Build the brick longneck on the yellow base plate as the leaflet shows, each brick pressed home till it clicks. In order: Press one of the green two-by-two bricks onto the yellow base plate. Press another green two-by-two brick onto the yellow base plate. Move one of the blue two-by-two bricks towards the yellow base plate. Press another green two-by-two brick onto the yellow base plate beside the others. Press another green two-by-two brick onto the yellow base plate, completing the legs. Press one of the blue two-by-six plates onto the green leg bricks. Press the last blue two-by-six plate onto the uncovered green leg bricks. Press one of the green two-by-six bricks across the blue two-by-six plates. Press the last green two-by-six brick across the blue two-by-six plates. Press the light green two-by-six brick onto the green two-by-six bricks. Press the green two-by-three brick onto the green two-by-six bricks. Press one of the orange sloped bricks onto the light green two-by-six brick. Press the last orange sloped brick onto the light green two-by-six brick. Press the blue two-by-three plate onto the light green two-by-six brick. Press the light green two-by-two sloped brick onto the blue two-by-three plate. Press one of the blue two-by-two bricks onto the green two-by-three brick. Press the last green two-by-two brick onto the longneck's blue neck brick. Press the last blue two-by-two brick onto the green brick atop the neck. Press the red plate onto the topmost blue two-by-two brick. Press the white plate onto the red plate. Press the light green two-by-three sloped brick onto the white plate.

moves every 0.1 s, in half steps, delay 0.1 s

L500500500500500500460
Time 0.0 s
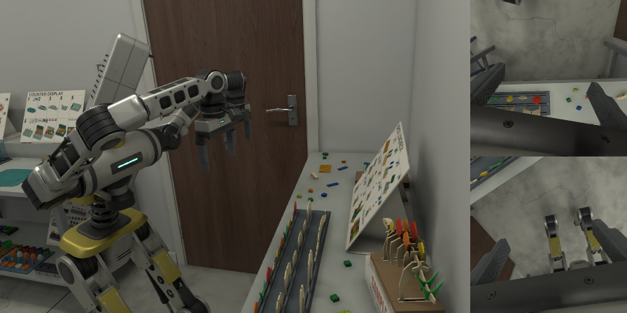C520 R480590491500600500443500418110e420549452 L494602562500600500557500582110e467563627

R492500492500502500500 L500498500500500500460
R477500477500504500500 L500496500500500500460
R463500462500508500500 L500494500500500500460
R457500454500510500500 L499494498500500500468
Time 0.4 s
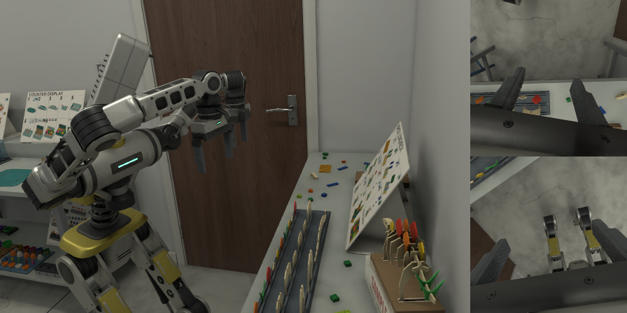C520 R477590487500600500441500419110e418548449 L494601562500600500557500582046e467563627

R449500449500510500500 L500496500
R443498443500510500500 L500496500
R440498437501512502500e437494442 L500496500
R437500434501514502500 L500494500
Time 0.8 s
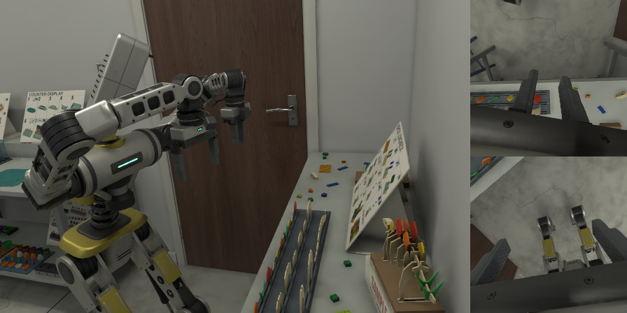C520 R465590476501600500435501424110e408547437 L494600562500600500557500582029e467562627

R432500431500514500500 L500496500
R431500427500514500500 L500496500
R431500427501514502500e421512453 L500496500
R429500428499514502500e419514460 L500496500
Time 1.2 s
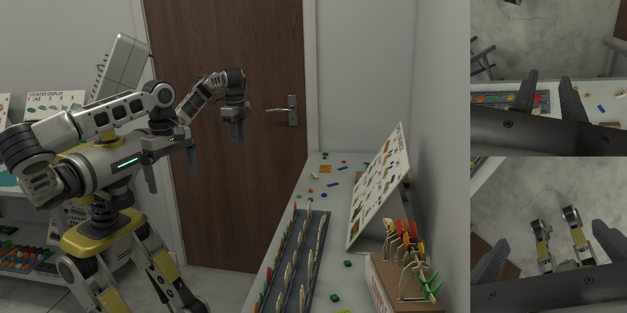C520 R451590461501600500427501432110e393548424 L494599562500600500557500582029e467561626

R429498430498514501500e420520463
R432500431500514500500e423524467 L500498500
R436500432501514502500e426526472 L500498500
R439500436501512502500e432528479 L500498500
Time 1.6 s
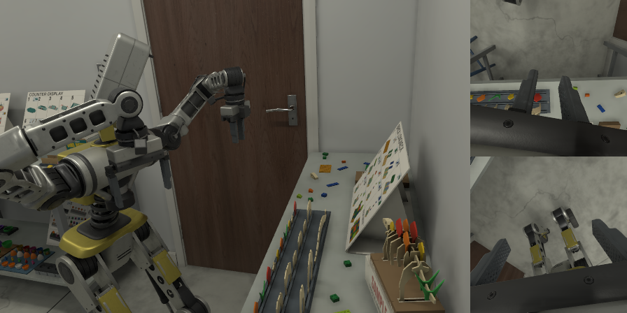C520 R436590446501600500420501440110e375553416 L494599562500600500557500582029e466561626

R443500443499510502500e438528484 L500498500
R449500447498510501500e445526488
R455500454500510500500e452526490 L500498500
R461500461501508502500e461522494 L500498500
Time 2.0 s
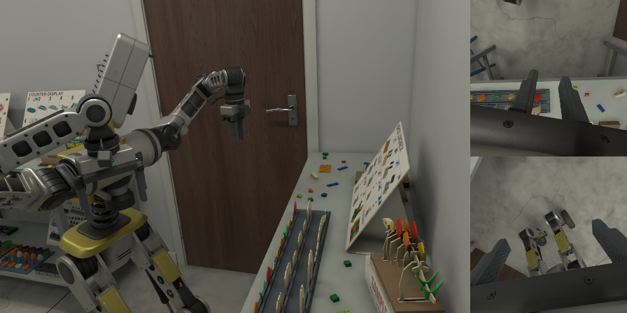C520 R424590434501600500416500446110e361559412 L494598562500600500557500582029e466561626

R474500474
R491500488498502501500
hold
hold
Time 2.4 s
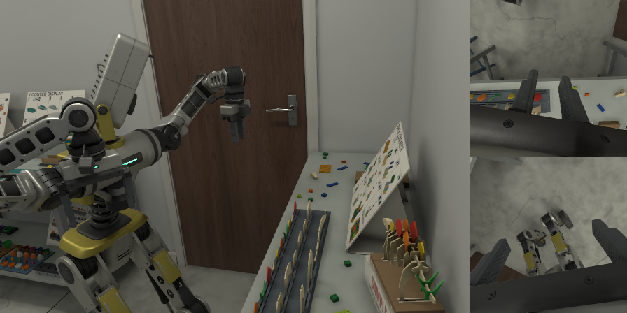C520 R420590429500600500414500449110e355562411 L494598562500600500557500582029e466560626

B500500501
B502500507
B504500519
B506500532
R502500501 L501500502 B509500544
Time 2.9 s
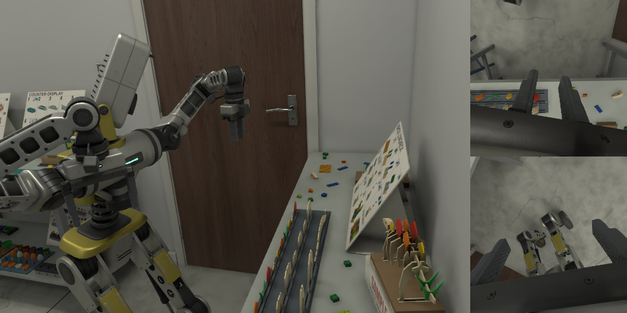C520 R423590429500600500415500447110e359562410 L494598564500600500555500583029e464560628

L499500502 B511501555
B513501564
B514501570
B515501574
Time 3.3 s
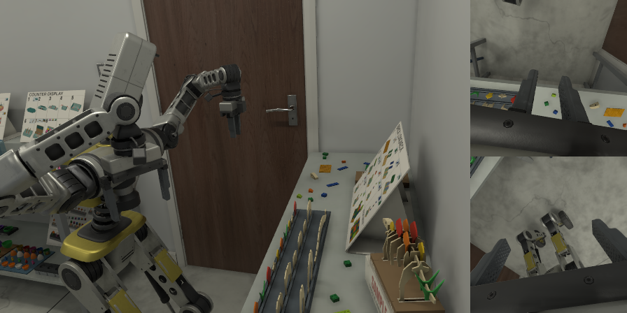C520 R442590434500600500425500434110e382562405 L491598578500600500542500591029e452561636

R500500500 L500500500 B516501577
B516501577
B515501575
B514501570
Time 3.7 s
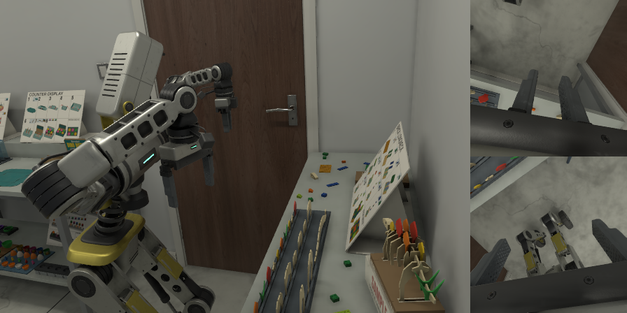C520 R469590446500600500441500419110e417562404 L484598597500600500520500598029e433561645

B512501563
B511501555
B509500545
B507500533
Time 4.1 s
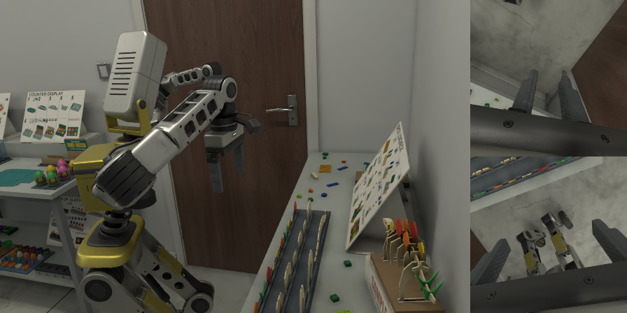C520 R488590461500600500458500409110e446562409 L474598612500600500501500600029e415561649

R499500498 B504500520
B502500507
R498500499 L502500499 B501500494
B503500482
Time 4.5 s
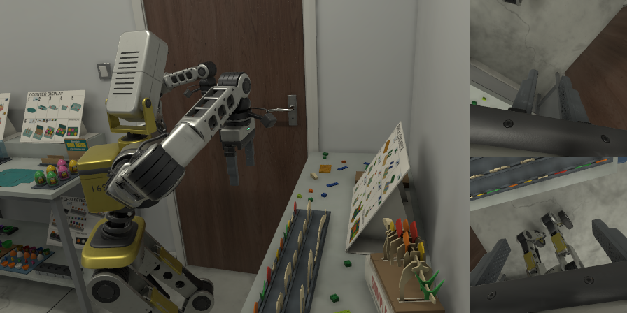C520 R495590466500600500464500407110e455562412 L470598616500600500494500600029e408561650

B505500470
R501500498 L501500498 B508500459
L501500498 B510500450
R499500498 B512499441
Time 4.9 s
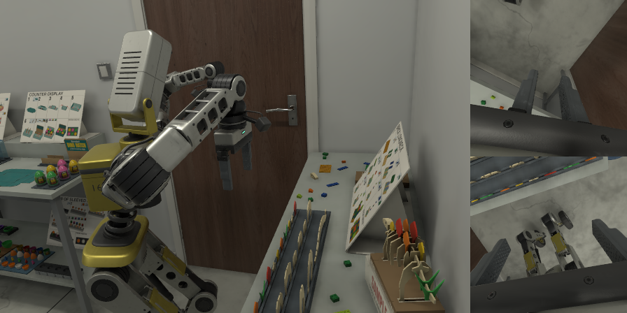C520 R491590459500600500457500410110e448562408 L479598611500600500502500600029e421560649

B513499434
B514499428
B515499424
B515499422
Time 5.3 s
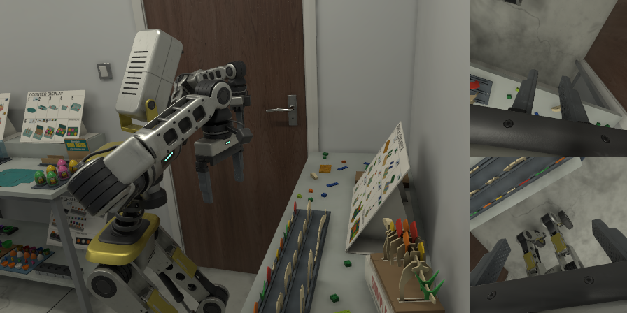C520 R484590446500600500443500418110e429562402 L497598597500600500519500598029e450560643

L501500498 B515499421
B515499423
B514499426
B513499431
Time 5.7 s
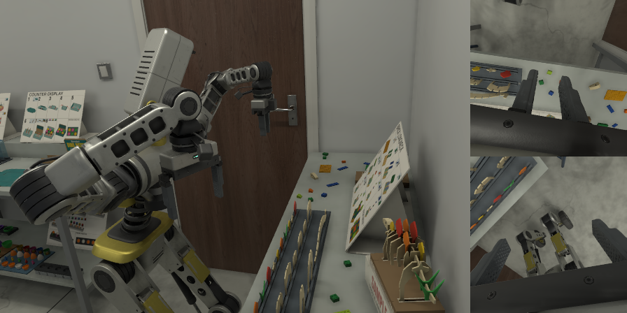C520 R467590428500600500423500436110e406562400 L520598570500600500544500590029e482560629

B512499437
B510499446
L501500502 B508500456
B506500466
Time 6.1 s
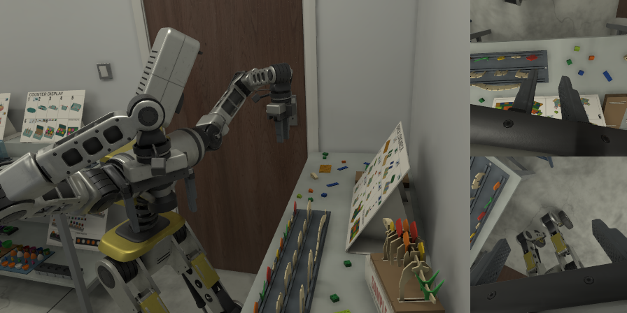C520 R453590417500600500412500452110e388562402 L531598547500600500560500580029e506560613

L499500502 B505500477
R502500499 B503500489
R502500501 L499500502
hold
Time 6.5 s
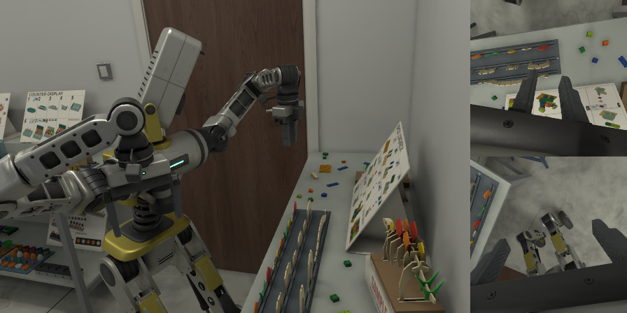C520 R447590414500600500409500458110e381562403 L535598538500600500566500575029e514560605

hold
R499500498
hold
hold
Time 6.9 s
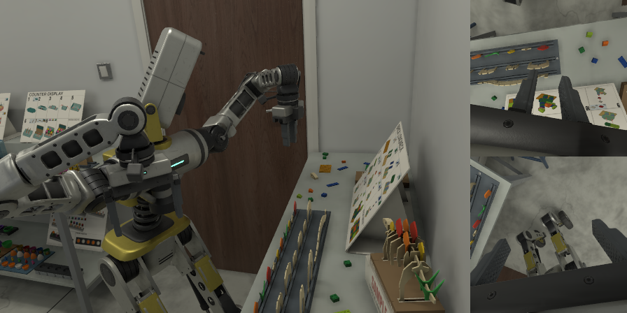C520 R447590414500600500409500458110e381562403 L535598539500600500566500576029e514560606

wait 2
L502500501498500501500
L505502505496500499500
L510504508494502500500e499518511
L513506511494502500500e497522513
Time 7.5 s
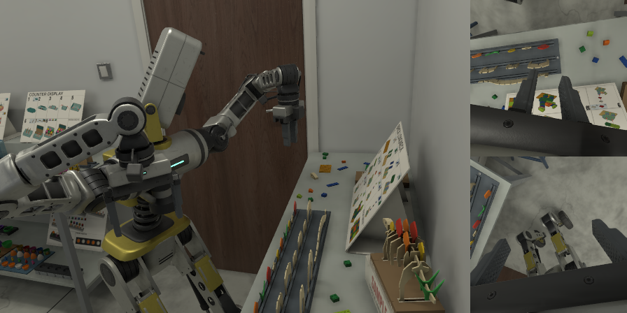C520 R447590414500600500409500458110e381562403 L535598539500600498566501575029e514562606

L515506510492502500500e500530515
L517508510487506499500e502540516
L519512507487508499500e506546515
L518516504487510499500e509548510
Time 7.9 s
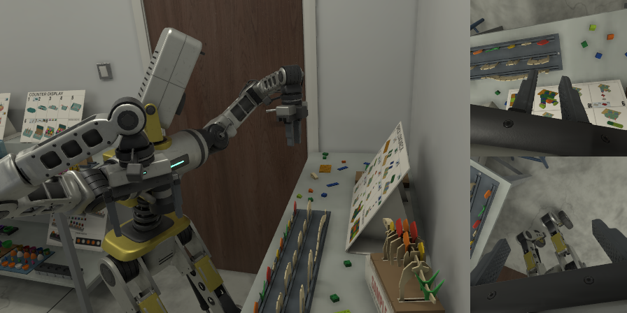C520 R447590414500600500409500458110e381562403 L539600541500600490568507573029e514569610

L520518497487512499500e514550505
L520516490487514497500e518552499
L519516485487518497500e523554494
L517516477489522497500e529548484
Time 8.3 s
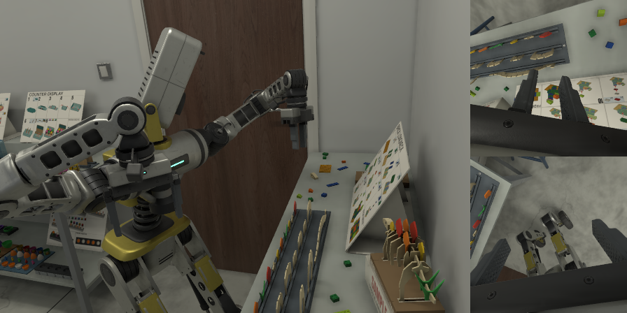C520 R447590414500600500409500458110e381562403 L543604540500598480575513565029e517580611

L516514469490524494500e534542479
L515512463494524491500e536540472
Re500500500 L514506459495526491500e536532465
L511502458495526491500e536520464
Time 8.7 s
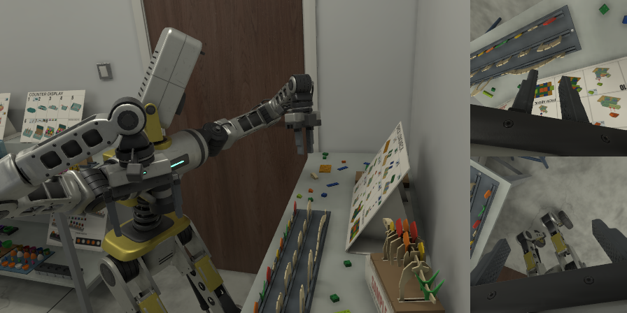C520 R447590414500600500409500458110e381562403 L546606533500597474586513550029e524590606

Re498500501 L510496454497528488500e535512462
L507496455500526485500e533506462
L506492459500522485500e528502466
L503492466501520487500e523496469
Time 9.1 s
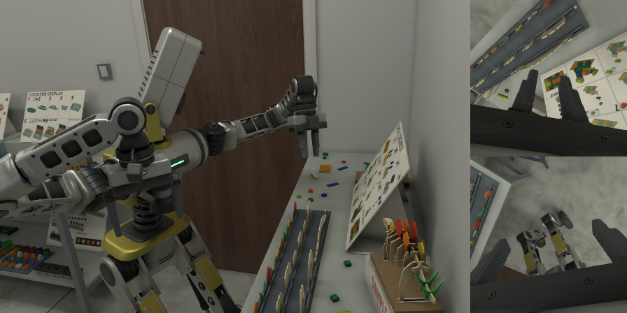C520 R447590414500600500409500458110e381562403 L548606524503596473595506532029e531593598

Re501498502 L504490470501518489500e517492473
L502490477502514491500e514492476
Re501500502 L502492483502510493500e512494482
L501496487503506495500e507496488
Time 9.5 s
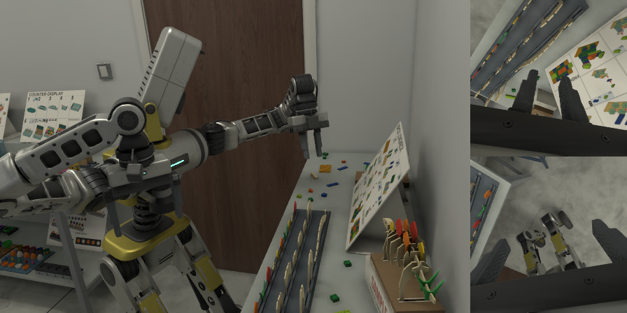C520 R447590414500600500409500458110e381561403 L549604518507596474598498520029e535592592

L500498494501502496500e503496495
hold
hold
hold
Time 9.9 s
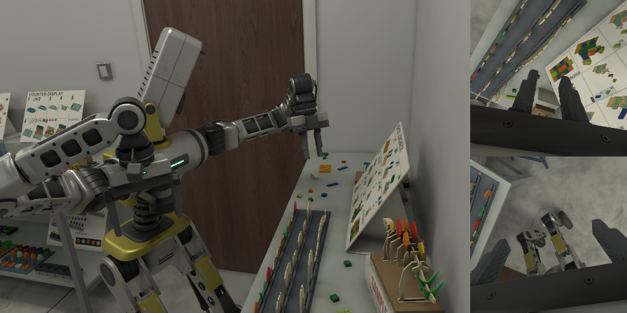C520 R447590414500600500409500458110e381561404 L549603517509596474598496518029e536591590

hold
L501502496499500502500
L506508482499502504500
L508516461501504510500
Re498500501 L511528441502506514500e522500453
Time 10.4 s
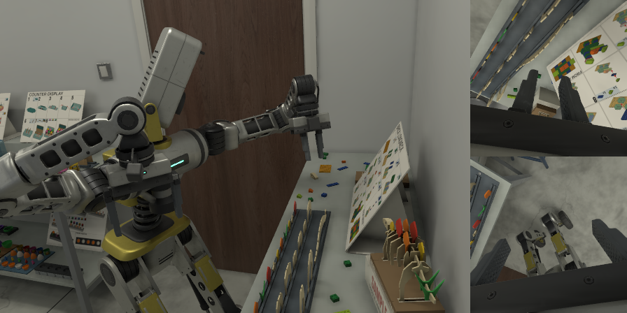C520 R447590414500600500409500458110e381561404 L550604514506596474598498517029e537591589

Re498500501 L513540424502506516500e526496441
Re498500501 L515550409504506515500e528496426
L512560399508506514500e526498412
Re503506497 L511570396511506511500e524494403
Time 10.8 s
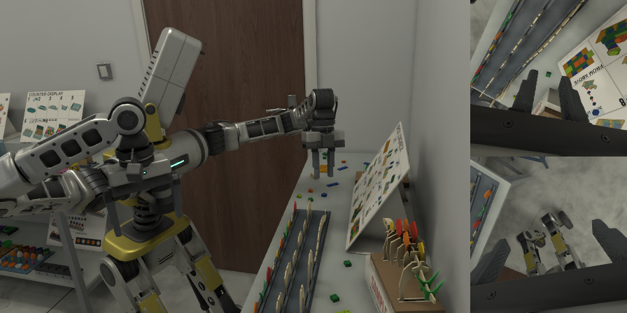C520 R447590414500600500409500458110e381561404 L552614497493597477599510513029e542591576

Re503506497 L510576398514504507500e517492400
L510578406515502500500e509492400
L511574416515502494500e501490404
L514568430516502490500e495484410
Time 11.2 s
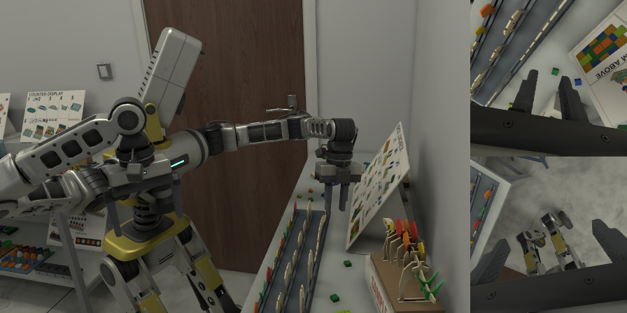C520 R447590414500600500409500458110e381562403 L555630476489599488599513511029e546590555

L516556442515502488500e489484422
L515544457511500487500e489488437
L515530469507500488500e490490455
L512518482504500491500
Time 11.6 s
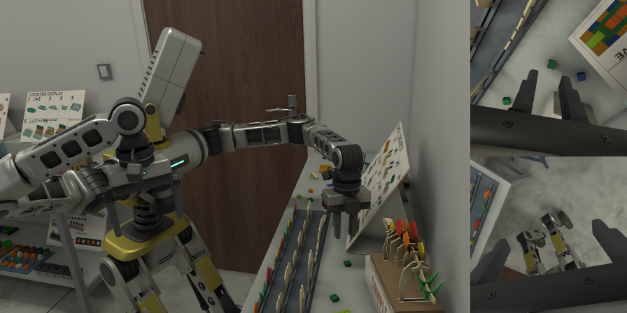C520 R447590414500600500409500458110e381562403 L558641465497600499599503511029e544587537

L506506490
hold
L500500500
hold
hold
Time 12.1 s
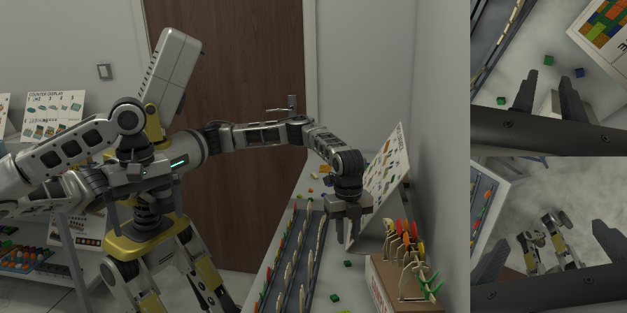C520 R447590414500600500409500458110e381562403 L559643463500600500599500511029e543586534

L500510500
L500524500
L500538500
L500546500
L500544500
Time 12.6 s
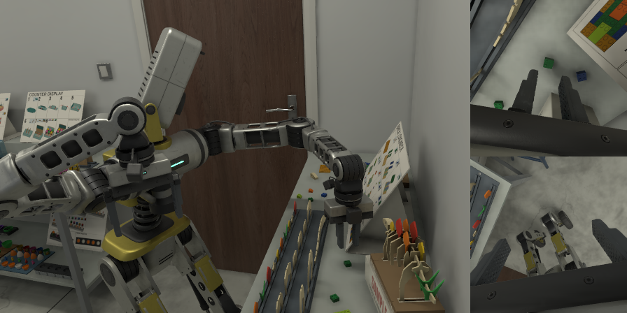C520 R447590414500600500409500458110e381562403 L559646463500600500599500511029e543589534

L500536500
L500524500
hold
hold
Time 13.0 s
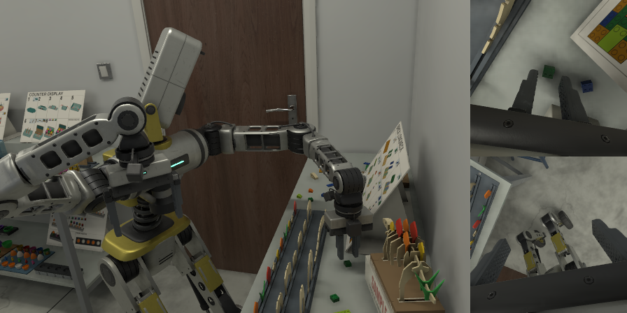C520 R447590414500600500409500458110e381562403 L559655463500600500599500511029e543593533

hold
L500512500
L498524501502502499500
L498526501
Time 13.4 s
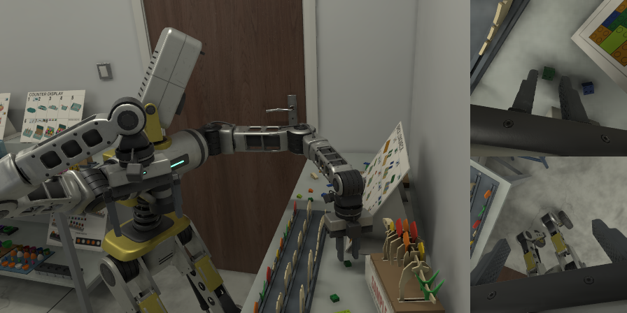C520 R447590414500600500409500458110e381562403 L559657463500600500599500511029e543593533

L500518500
L500510500
L500504500
hold
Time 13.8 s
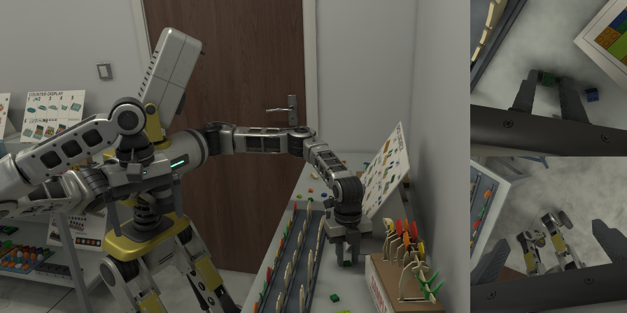C520 R447590414500600500409500458110e381562403 L559660463500600501599500510029e543595533

L500500500500500500471
hold
hold
hold
L500488500e501486502
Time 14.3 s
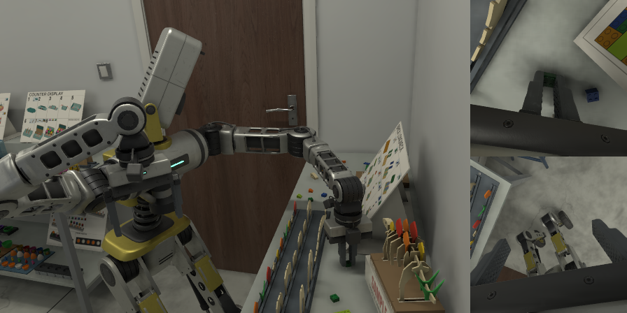C520 R447590414500600500409500458110e381562403 L559660463500600500599500510014e543595533

L501468502
L503444510
L505424526500504500500
L509418547
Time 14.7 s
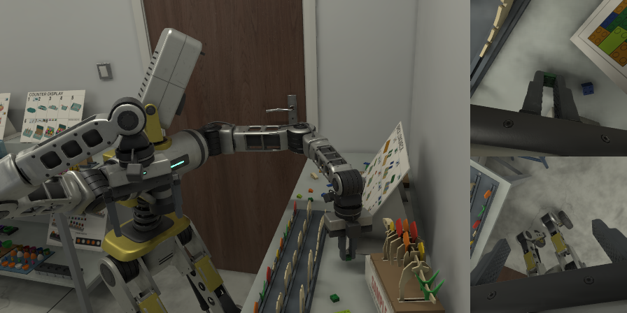C520 R447590414500600500409500458110e381562403 L559654464500600500599500510014e544591534

L511428572500506500500
L516446591500506500500e507472589
L519462603501506502500
L519476609501508502500
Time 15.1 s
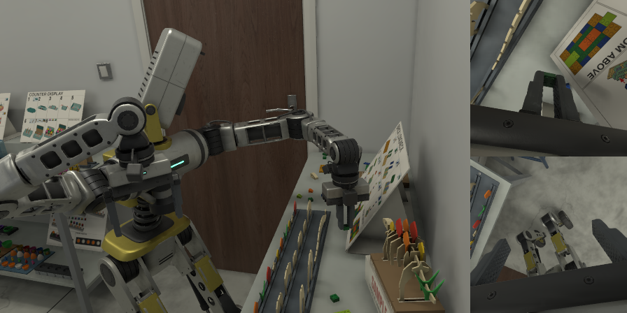C520 R447590414500600500409500458110e381562403 L561640475501600500600499506014e546585549

L519486611502508499500
L519494611502508499500
L519498611502508501500
L519502611501508502500
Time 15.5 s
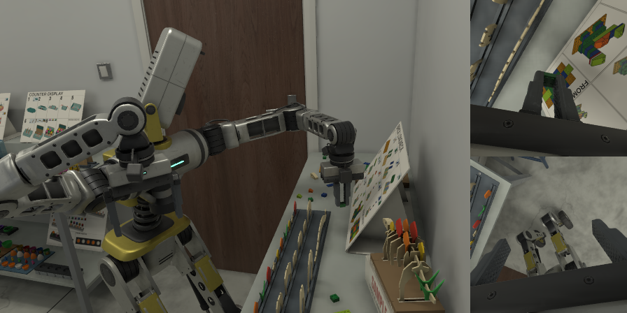C520 R447590414500600500409500458110e381562403 L565635502501600500600499500014e544585571

L521506610500508500500
L521508610502508499500
L519510611502508499500
L519512611500508500500
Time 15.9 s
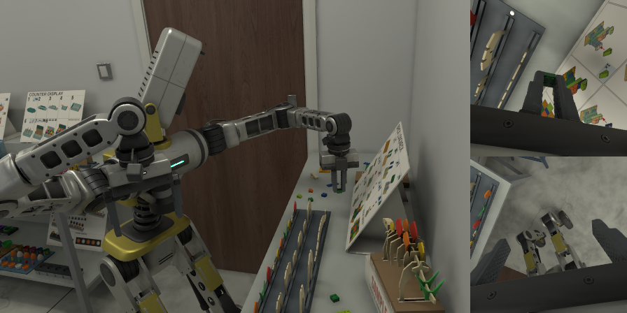C520 R447590414500600500409500458110e381562403 L570636526500600500600500494014e536588589

L519512611500508500500
L519512611500508500500
L519514609502508499500
L521516608502508499500
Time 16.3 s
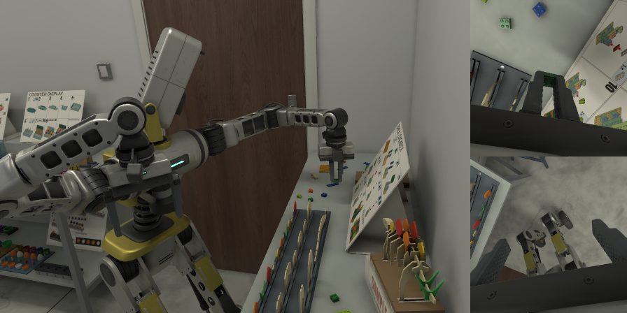C520 R447590414500600500409500458110e381562403 L574639550500600500599500488014e526591604

L521516610500508500500
L519516611500508500500e463512531
Re502504499 L519518609502508499500e467514525
L519518609502508499500
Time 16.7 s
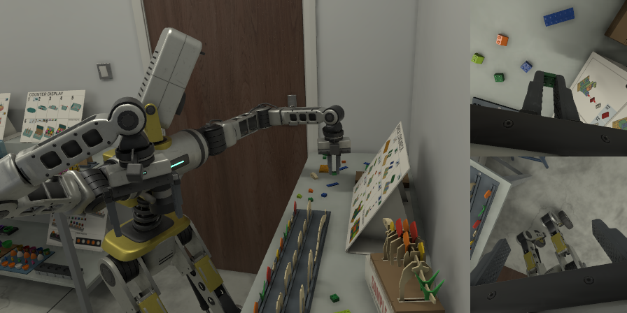C520 R447590414500600500409500458110e381562403 L578641570500600500599500483014e517593612

L521518608500508500500
L519518611500506500500
L521518608502506499500
L519520609502508499500
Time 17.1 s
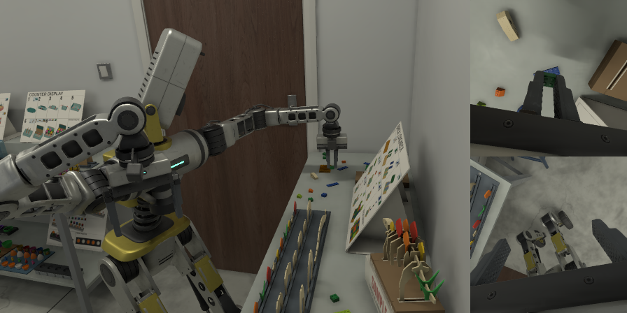C520 R447590414500600500409500458110e381562403 L582646597500600500597500477014e513594615

L519522609
L519522603499506498500
L519522592501506498500
L516524574502504499500
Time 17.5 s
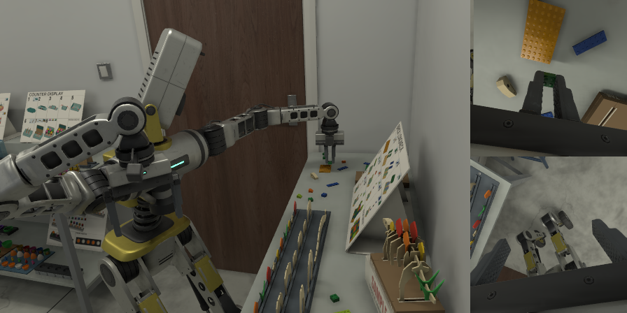C520 R447590414500600500409500458110e381562403 L586650617500600500596500473014e514594614

L512526551
L507520527502502499500
L503510512
hold
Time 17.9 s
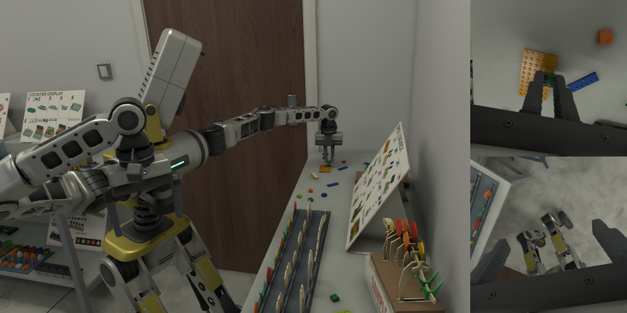C520 R447590414500600500409500458110e381562403 L588655632500600500596500471014e520594609

hold
L501500498
hold
hold
L499508498
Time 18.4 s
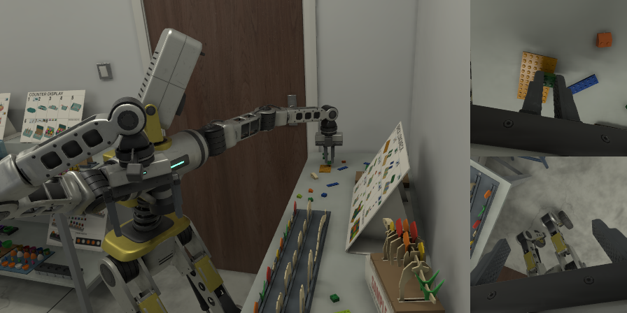C520 R447590414500600500409500458110e381562403 L589656632500600500595500470014e521594609

L499514498
L499514498
L500512500
L500512500
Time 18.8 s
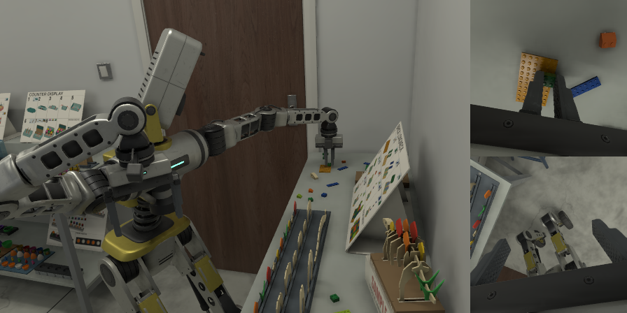C520 R447590414500600500409500458110e381562403 L589658632500600500595500470014e521594609

L500512500
hold
hold
hold
L500500500
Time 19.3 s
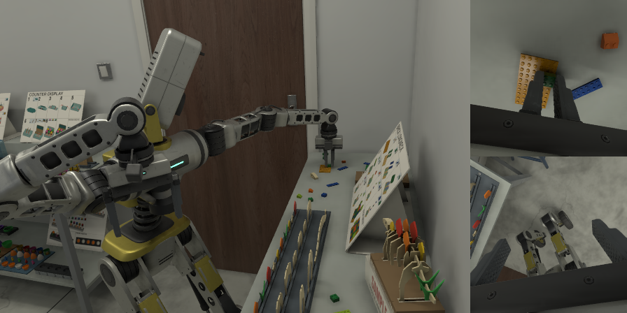C520 R447590414500600500409500458110e381562403 L589659632500600500595500470014e521594609

L500494500
hold
L498498501
L500506500
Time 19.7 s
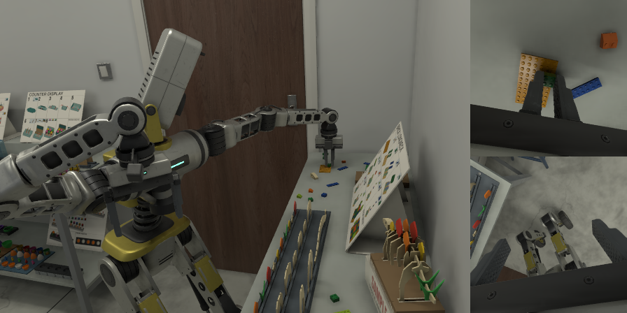C520 R447590414500600500409500458110e381562403 L589659632500600500595500470014e521594609

L500510500
L500508500
hold
hold
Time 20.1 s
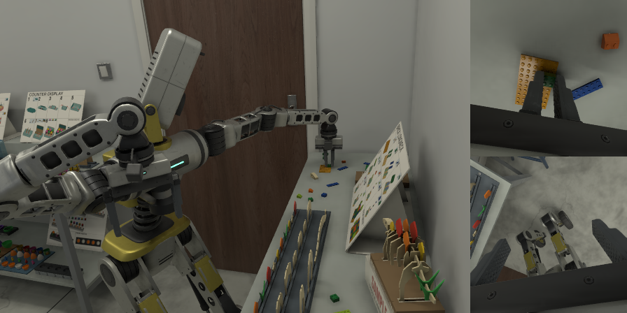C520 R447590414500600500409500458110e381562403 L588659632500600500595500470014e521594609

L500510500
L498514501
L499516502
L499516502501500502500
hold
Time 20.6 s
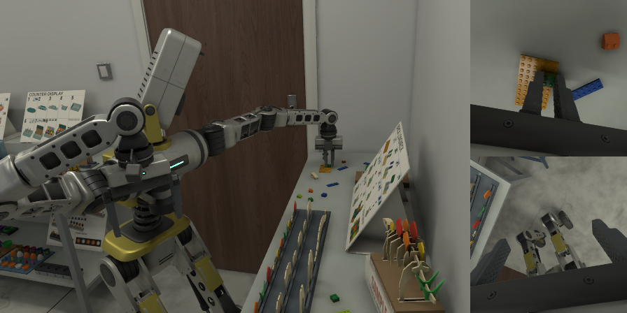C520 R447590414500600500409500458110e381562403 L588660632501600500595499470014e521594609

hold
L498510501
L500504500
L500502500
